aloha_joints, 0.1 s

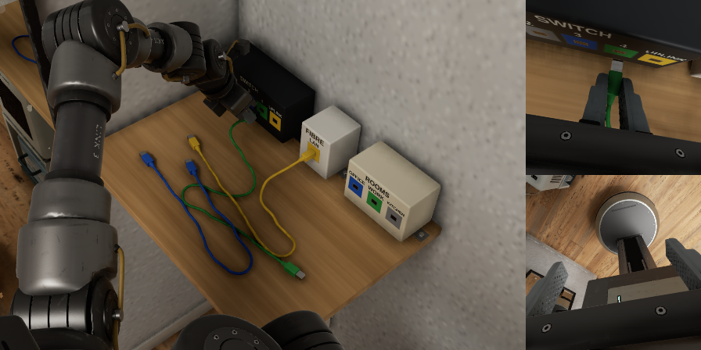R joints 155 -3 -98 101 -57 60 -152, 312 51 364, 0 0 -100, 0 -100 0, 110. L joints 7 114 -68 77 -6 18 -50, 275 884 60, 39 31 -87, 63 -78 0, 14. Torso joints 725. Camera 275 -159 1002, 2 68 -73, 100 -2 2
[0.123, 1.989, -1.184, 1.346, -0.108, 0.312, -0.864, 0.13, 2.697, -0.046, -1.709, 1.768, -0.991, 1.045, -2.645, 1.00, 0.725]

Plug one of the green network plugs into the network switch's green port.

[0.098, 1.966, -1.140, 1.307, -0.125, 0.316, -0.873, 0.00, 2.697, -0.046, -1.708, 1.769, -0.991, 1.045, -2.644, 1.00, 0.725]
